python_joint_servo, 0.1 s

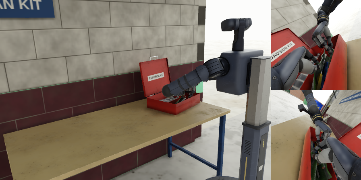R joints 55 36 -65 67 119 -65 -74, 556 -116 107, -11 32 -94, 8 95 32, 0, tips 15 41 125, 22 55 126, 7 45 63, -10 43 56, -22 42 51. L joints 56 29 -88 91 -6 -20 71, 584 -41 104, 38 -37 -85, -60 60 -53, 0, tips 16 -38 125, 17 -54 126, 7 -45 63, -10 -43 56, -22 -42 51. Torso joints 782. Base. Camera -775 1375 697, 80 -54 -25, -56 -82 -4
right.servo_j([0.955, 0.620, -1.129, 1.170, 2.077, -1.139, -1.295])
right.gripper.move(0.000)
right.move_thumb(0.015, 0.041, 0.125)
right.move_index(0.022, 0.055, 0.126)
right.move_middle(0.007, 0.045, 0.063)
right.move_ring(-0.010, 0.043, 0.056)
right.move_little(-0.022, 0.042, 0.051)
left.servo_j([0.972, 0.511, -1.528, 1.593, -0.105, -0.357, 1.240])
left.gripper.move(0.000)
left.move_thumb(0.016, -0.038, 0.125)
left.move_index(0.017, -0.054, 0.126)
left.move_middle(0.007, -0.045, 0.063)
left.move_ring(-0.010, -0.043, 0.056)
left.move_little(-0.022, -0.042, 0.051)
torso.move(0.782)
base.move(0.000, 0.000, 0.000)

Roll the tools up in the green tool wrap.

right.servo_j([0.944, 0.620, -1.112, 1.158, 2.098, -1.148, -1.321])
right.move_thumb(0.017, 0.060, 0.117)
right.move_index(0.020, 0.036, 0.118)
right.move_ring(-0.010, 0.043, 0.055)
right.move_little(-0.021, 0.042, 0.051)
left.servo_j([0.951, 0.505, -1.506, 1.600, -0.132, -0.363, 1.240])
left.move_thumb(0.017, -0.058, 0.117)
left.move_index(0.020, -0.033, 0.117)
left.move_little(-0.021, -0.042, 0.051)
